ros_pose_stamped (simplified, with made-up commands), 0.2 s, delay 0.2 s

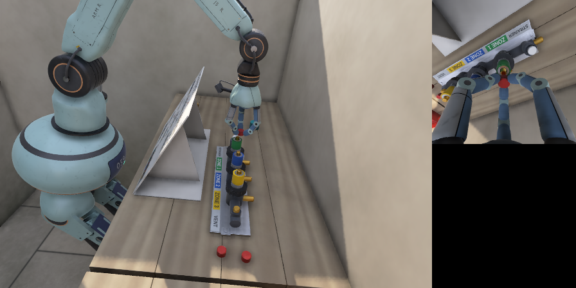R 451 -20 147, 1 0 -100, 85 53 1, 17, tips 0 -16 145, 14 8 145, -15 8 145. Base. Camera 370 -713 521, 1 85 -53, 100 4 8
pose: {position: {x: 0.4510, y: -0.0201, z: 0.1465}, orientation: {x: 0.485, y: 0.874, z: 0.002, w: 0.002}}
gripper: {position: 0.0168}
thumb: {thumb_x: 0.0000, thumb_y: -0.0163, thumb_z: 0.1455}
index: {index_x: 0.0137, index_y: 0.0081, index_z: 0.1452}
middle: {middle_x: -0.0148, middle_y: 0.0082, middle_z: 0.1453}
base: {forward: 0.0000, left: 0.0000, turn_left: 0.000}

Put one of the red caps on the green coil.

pose: {position: {x: 0.4442, y: -0.0182, z: 0.1426}, orientation: {x: 0.486, y: 0.874, z: 0.001, w: -0.001}}
gripper: {position: 0.0019}
thumb: {thumb_x: 0.0000, thumb_y: -0.0082, thumb_z: 0.1416}
index: {index_x: 0.0025, index_y: 0.0020, index_z: 0.1394}
middle: {middle_x: -0.0037, middle_y: 0.0020, middle_z: 0.1394}
